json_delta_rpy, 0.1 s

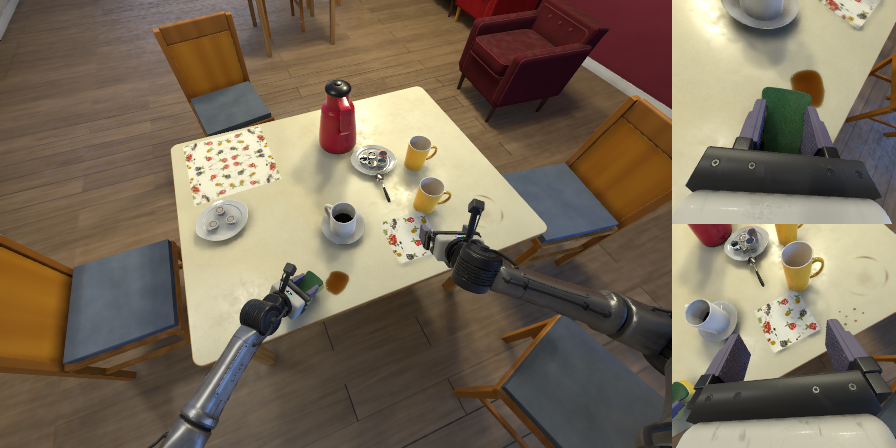R 447 -398 968, 73 -30 -61, -38 -93 0, 94. L 501 -41 800, 40 -72 -57, -88 -48 0, 43. Base. Head -21 59. Camera 224 -24 1572, 49 -19 -85, -36 -93 0

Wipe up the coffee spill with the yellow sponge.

{"left": {"position": {"x": -3.4, "y": -4.2, "z": -6.2}, "grip": 0.42}}
